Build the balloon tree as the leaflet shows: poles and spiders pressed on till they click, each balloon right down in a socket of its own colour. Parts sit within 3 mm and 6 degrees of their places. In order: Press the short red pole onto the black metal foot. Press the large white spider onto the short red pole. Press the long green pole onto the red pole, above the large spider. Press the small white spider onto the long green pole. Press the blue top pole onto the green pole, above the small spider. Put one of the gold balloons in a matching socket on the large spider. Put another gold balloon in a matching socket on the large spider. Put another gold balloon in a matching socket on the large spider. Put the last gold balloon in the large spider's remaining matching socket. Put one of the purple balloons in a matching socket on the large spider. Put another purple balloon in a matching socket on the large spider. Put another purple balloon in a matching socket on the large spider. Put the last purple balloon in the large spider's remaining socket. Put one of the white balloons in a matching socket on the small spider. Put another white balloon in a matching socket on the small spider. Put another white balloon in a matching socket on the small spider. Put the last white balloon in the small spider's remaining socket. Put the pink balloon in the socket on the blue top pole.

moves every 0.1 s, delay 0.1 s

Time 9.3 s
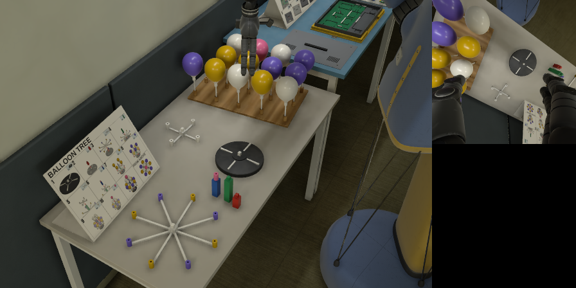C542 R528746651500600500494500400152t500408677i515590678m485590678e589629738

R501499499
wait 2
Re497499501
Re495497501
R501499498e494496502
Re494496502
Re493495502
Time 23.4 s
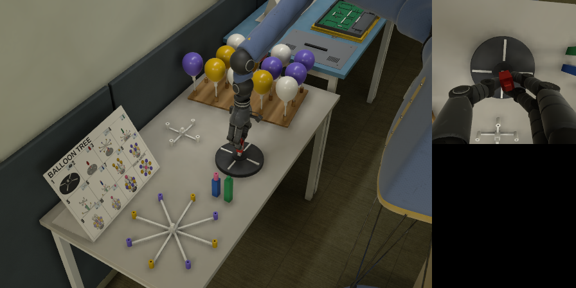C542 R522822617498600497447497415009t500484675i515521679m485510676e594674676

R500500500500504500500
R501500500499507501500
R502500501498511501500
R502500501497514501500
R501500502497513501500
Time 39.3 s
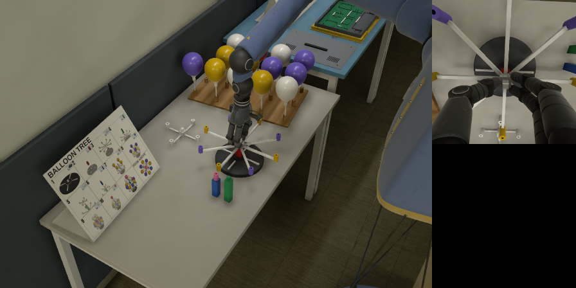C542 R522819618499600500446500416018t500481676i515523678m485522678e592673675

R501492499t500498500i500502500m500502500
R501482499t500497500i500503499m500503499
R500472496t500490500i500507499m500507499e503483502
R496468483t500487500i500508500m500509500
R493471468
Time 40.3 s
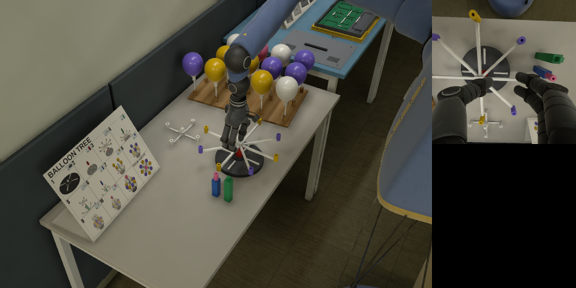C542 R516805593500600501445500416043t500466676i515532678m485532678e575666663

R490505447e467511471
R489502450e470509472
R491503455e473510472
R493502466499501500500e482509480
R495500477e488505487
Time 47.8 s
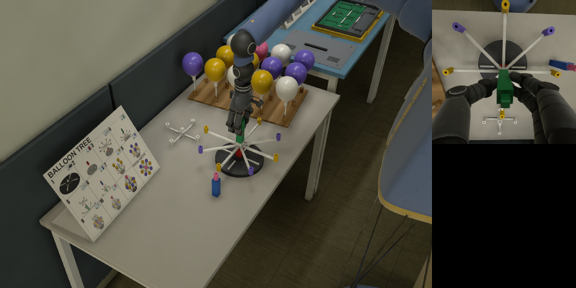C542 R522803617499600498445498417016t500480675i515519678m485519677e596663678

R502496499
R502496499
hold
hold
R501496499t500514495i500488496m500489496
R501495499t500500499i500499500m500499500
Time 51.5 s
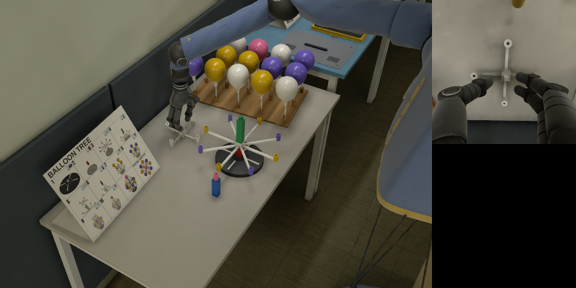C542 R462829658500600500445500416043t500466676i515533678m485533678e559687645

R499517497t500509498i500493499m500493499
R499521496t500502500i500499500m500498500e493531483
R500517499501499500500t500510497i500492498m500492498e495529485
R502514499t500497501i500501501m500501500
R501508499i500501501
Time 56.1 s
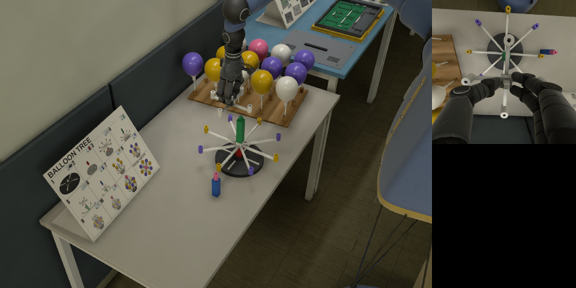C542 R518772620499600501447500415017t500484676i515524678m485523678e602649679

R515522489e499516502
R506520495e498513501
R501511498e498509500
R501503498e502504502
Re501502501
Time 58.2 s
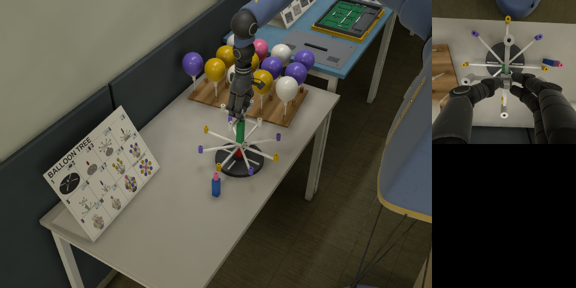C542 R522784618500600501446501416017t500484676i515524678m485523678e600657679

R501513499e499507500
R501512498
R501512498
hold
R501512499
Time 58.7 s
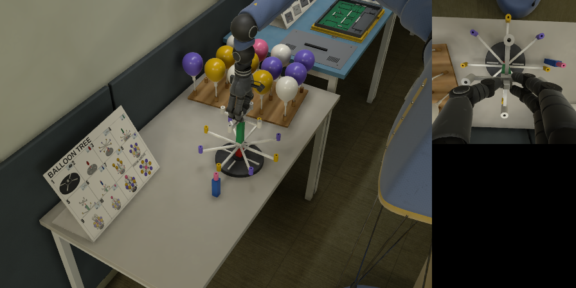C542 R522786618500600502446502416016t500484675i515524678m485523678e599657678

hold
hold
R501507498
R501502498
R501499498
R501496498
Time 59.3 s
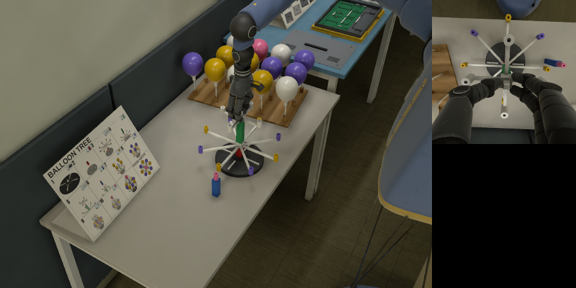C542 R522786618501600501446501416017t500484675i515523678m485523678e599657679

hold
R501496498
hold
R501496499t500527486i500478491m500479491
Rt500521490i500483494m500484494
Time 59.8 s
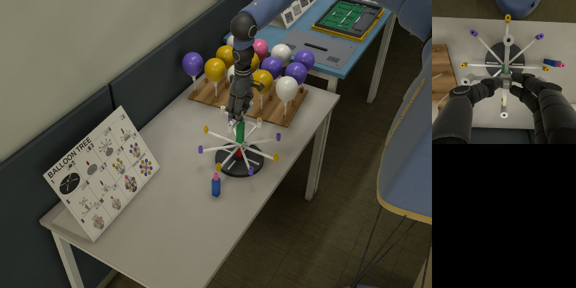C542 R522786618500600501446501416017t500484676i515523678m485523678e600657679

Rt500507497i500494498m500494498
Rt500499500i500501500m500501500
R501495498t500498500i500502500m500502500
R501493498t500497500i500503500m500503500
R501483498t500497500i500504500m500504500
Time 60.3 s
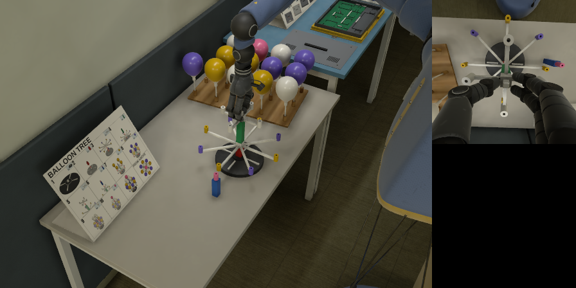C542 R522784618500600501446501416023t500480676i515526678m485526678e600656679

R500473497500499500500t500486500i500509500m500510500e503486500
R496471490500496500500i500506500m500506500e496485496
R492477482500491500500t500490500i500503500e489487492
R490487478500486500500
R489494477500483500500
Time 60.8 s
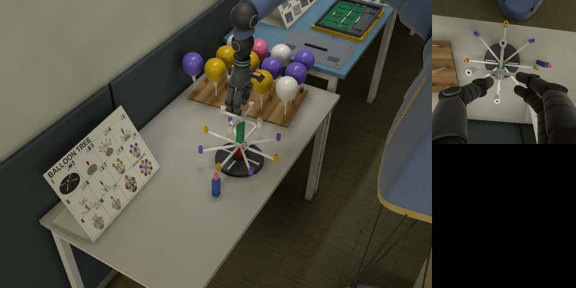C542 R519773611500600501460500408043t500467676i515533678m485532678e597649676

R489499477500482500500
R490502478500481500500
R490503478500481500500
R490504477500482500500e480498486
R490504478500482500500e480500486
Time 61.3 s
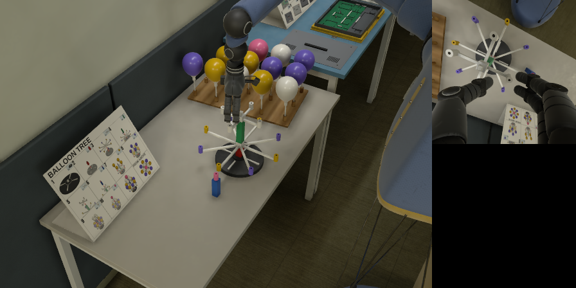C542 R513775601500600500489500401044t500466676i515533678m485532678e586648669

R490504478500481500500e482500487
R490505478500481500500e482503487
R490505478500482501500e483503487
R490504478500482501500
R490505478500481500500
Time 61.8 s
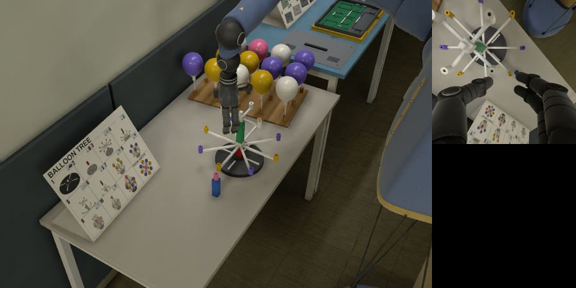C542 R507778590500600500524500403044t500466676i515533678m485532678e576648661

R490506478500481500500
R491507478500482500500
R491508479500482501500
R491510480500481501500
R492512482500481500500e484504484
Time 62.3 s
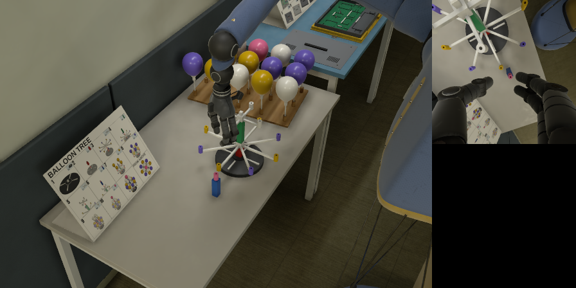C542 R502783579500600500556500417044t500466676i515533678m485532678e567650653

R492514482500481500500e485504485
R493516484500482501500e487508487
R495519486500482501500e489511490
R496522489500483500500e489513490
R496527490500486500500e489517490
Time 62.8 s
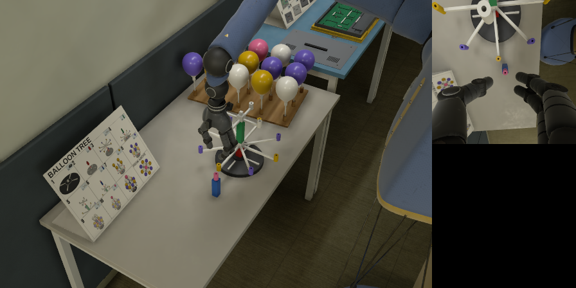C542 R498794571501600500582500442044t500466676i515533678m485532678e559653645

R497536493500492500500e489524490
R498539495500497501500
R500533498
R501522499
R501510498
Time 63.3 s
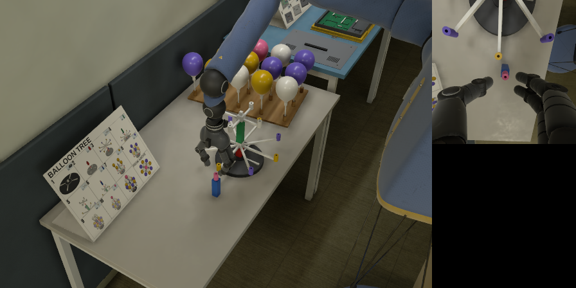C542 R497810570500600500585500447044t500466676i515533678m485532678e555665641

R501502498
hold
R501498499500500500500
R501501499
R501511500500499500500
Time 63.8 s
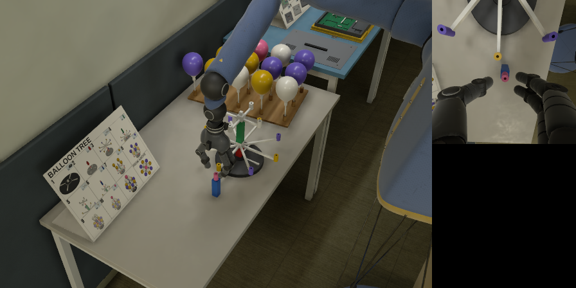C542 R497812570500600500585500447044t500466676i515533678m485532678e555666641

R501521500500498500500
R501523500500498500500
R501518499e497512496
R501510498
hold
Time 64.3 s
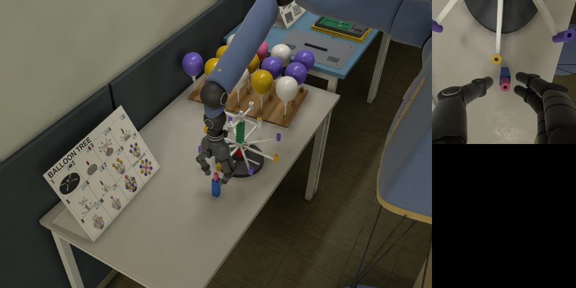C542 R498821570500600500586499449044t500466676i515533678m485532678e553672640

hold
R501498500
hold
hold
R500508498t500504500i500494500m500495500
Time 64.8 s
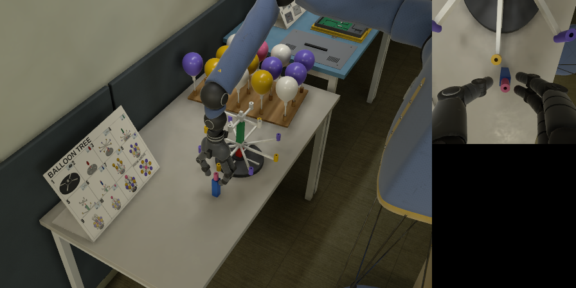C542 R498821570500600500586500449044t500466676i515533678m485532678e554672640

R501517498
R501518499t500504500i500494500m500495500
R501513499t500504500i500494500m500495500
R501507499t500504500i500494500m500495500
Rt500504500i500494500m500495500
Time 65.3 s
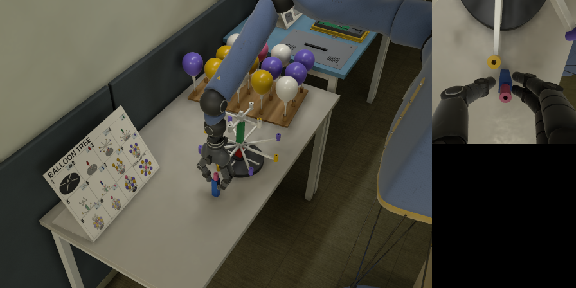C542 R498829570500600500586500449029t500473676i515524678m485525678e553677639

Rt500504501i500494500m500495500
Rt500504501i500494500m500495500
Rt500505500i500494500m500495500
Rt500501500i500499500m500495500
Rt500507497i500494497m500496498
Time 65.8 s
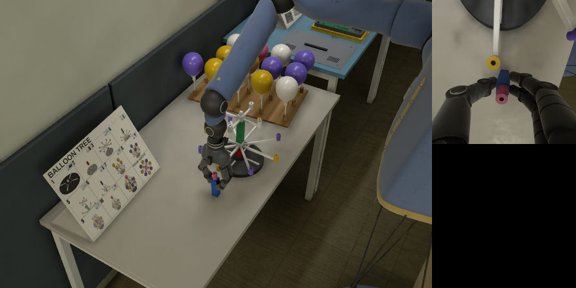C542 R498829570500600500586500449020t500476677i515518679m485520679e553677639

Rt500518493i500486494m500488495
Rt500528487i500479490m500481491
R500496499t500529486i500477490m500479491
R500485499t500527487m500478491
R501472499i500490497m500473489
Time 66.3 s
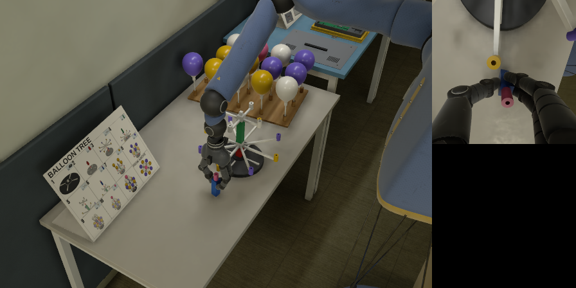C542 R498825570500600500586500448009t500483675i515507674m485520678e553676639

R503458501t500523489i500492497
R507451504m500473488e509465512
R511449509
R516451513
R521455519500500498500
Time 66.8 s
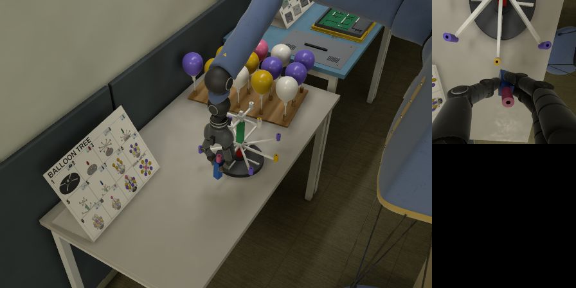C542 R503801575499600500586500448009t500483675i515508675m485520678e560659647

R523458522e527471525
R526461525e531473527
R527463527500501499500e533474526
R526464529
R525464530500500498500
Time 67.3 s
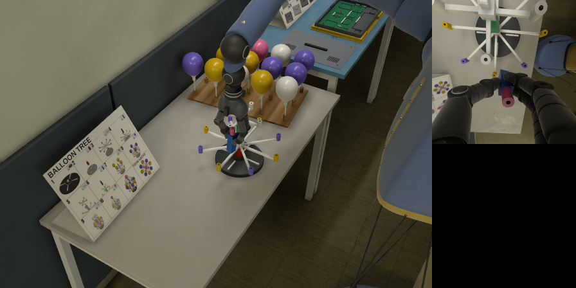C542 R515783589500600499585500448009t500483675i515508675m485520678e577644661

R521464532i500493497m500472487
R516464534
R510465537500501498500e535482519
R504467538e532481515
R500474536500500499500e527486512
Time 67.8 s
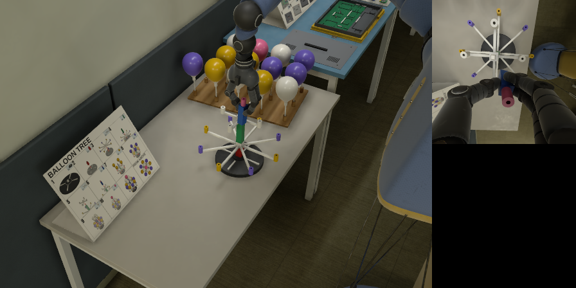C542 R522765608502600499585498447009t500483675i515508675m485520678e597633672

R498483529
R498495519500500499500
R499505509i500494498
R501506502
hold
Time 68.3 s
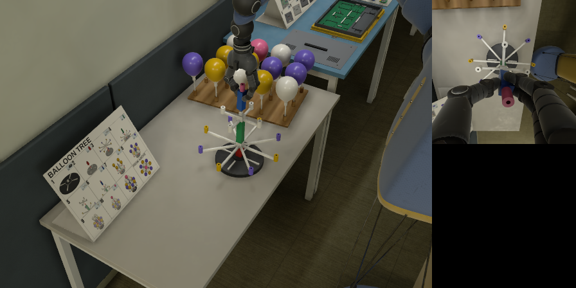C542 R522763618503600498585497447009t500483675i515508675m485520678e602633675

R501499499m500471486
hold
hold
R500499499500496500500
R499500499499492499500
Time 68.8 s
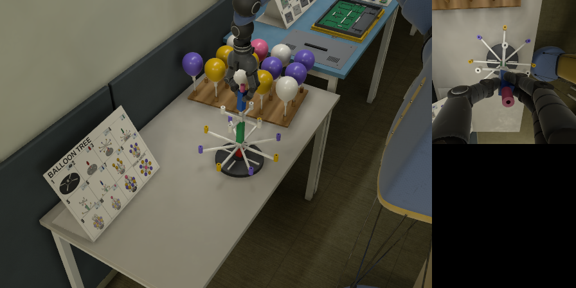C542 R522763618503600498586497449009t500483675i515508675m485520678e602633675

R499500500498490498500
R499500500498489498500
R500500500498491499500
R500500499499494499500i500495499m500470486
hold
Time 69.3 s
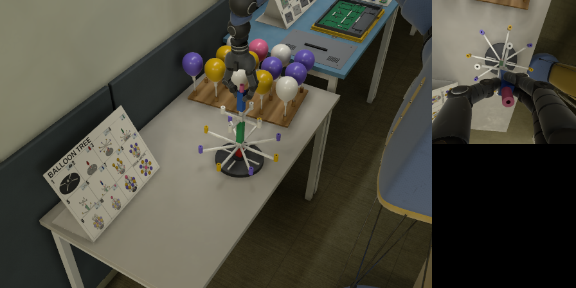C542 R521764618506600495593493464009t500483675i515508675m485520678e601633675

R500498498500499500500
hold
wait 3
R501500498501499499500
R501502498m500470485
R501504498501500499500
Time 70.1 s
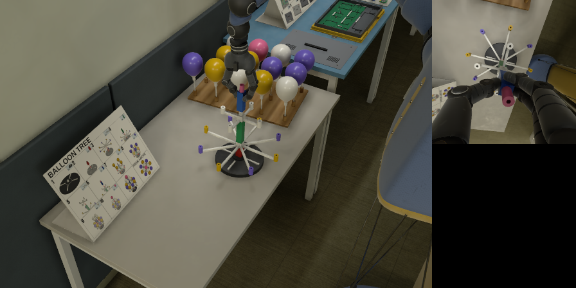C542 R521765618507600496594492466009t500483675i515508676m485520678e599633674

R501504498
R501505498e497502499
R501505499
hold
R501500498i500496499m500469484
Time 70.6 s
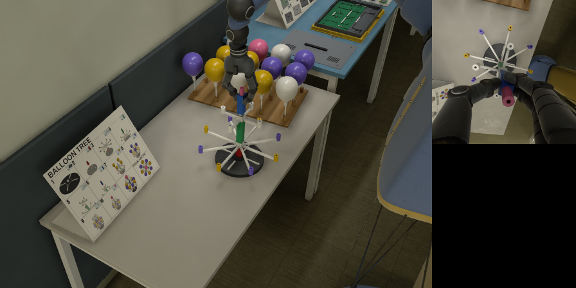C542 R521768618508600497593491465009t500483675i515508676m485520678e598634673

hold
hold
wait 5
R501504498
R501510498t500522490i500497500
R500512498
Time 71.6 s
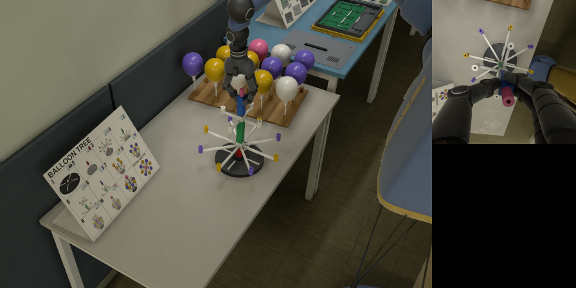C542 R521770618508600497593492465008t500483675i515508676m485520678e597635673

R501511499
R502512499t500524489i500487493m500477492
hold
hold
R502506499
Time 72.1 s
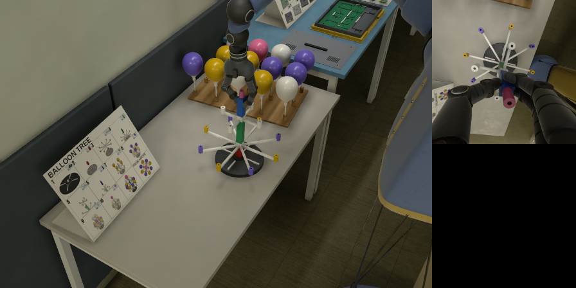C542 R521771618507600496593492465007t500484674i515507675m485521678e597636673

R502501499
R502497498
R502495498
R502495498
hold
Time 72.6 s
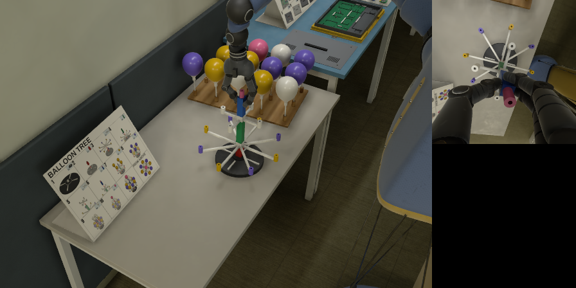C542 R521770618508600496593491465008t500484674i515507675m485522679e598636674

hold
Rt500517492i500491496m500481493
R501495498t500506498i500497499m500493498
R501494498t500499500i500501500m500501500
R501492498t500498500i500502500m500502500
R501481497t500498500i500504500m500503500
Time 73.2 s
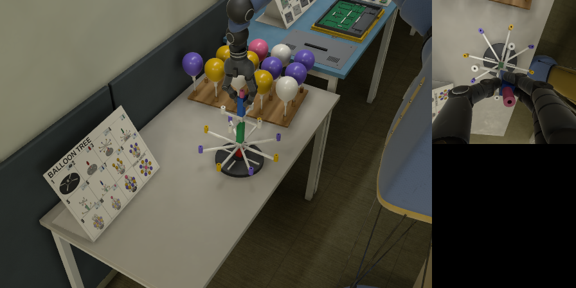C542 R521769618508600496593492465012t500481675i515508676m485523679e598635674

R501469498t500497499i500505500m500504500e506484498
R501464500t500487500i500521501m500511499e508480498
R502468503500501500500t500477500i500532501m500517499
R507482516498505501500t500473501i500533502m500523499
R512497530497510502500t500473501i500529501m500525500
